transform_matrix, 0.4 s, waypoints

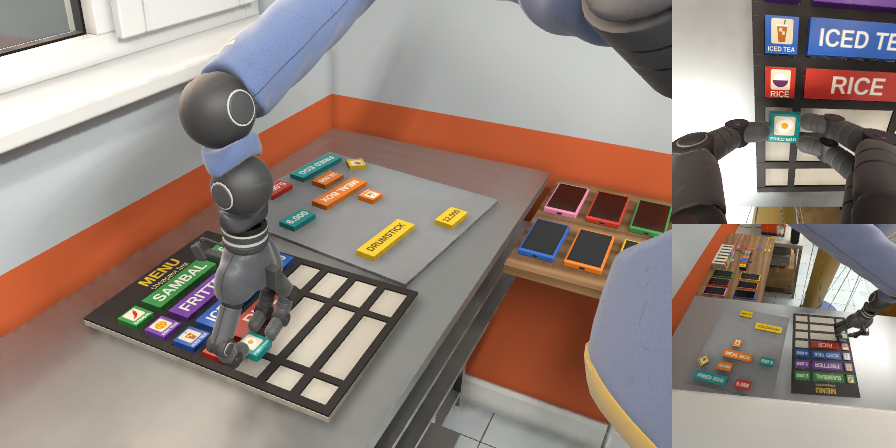R 389 -563 49, 0 -7 -100, -72 -69 5, 32, tips 0 -28 159, 15 27 160, -15 27 160. Base. Camera 494 177 661, -26 -83 -49, -95 30 0
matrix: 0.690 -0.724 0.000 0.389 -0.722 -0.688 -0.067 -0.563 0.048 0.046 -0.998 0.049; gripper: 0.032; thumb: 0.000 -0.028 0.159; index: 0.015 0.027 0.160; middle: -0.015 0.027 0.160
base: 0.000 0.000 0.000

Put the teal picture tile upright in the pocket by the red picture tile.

matrix: 0.703 -0.711 -0.001 0.392 -0.709 -0.701 -0.070 -0.561 0.049 0.050 -0.998 0.049; gripper: 0.017; thumb: 0.000 -0.022 0.156; index: 0.015 0.022 0.158; middle: -0.015 0.023 0.158
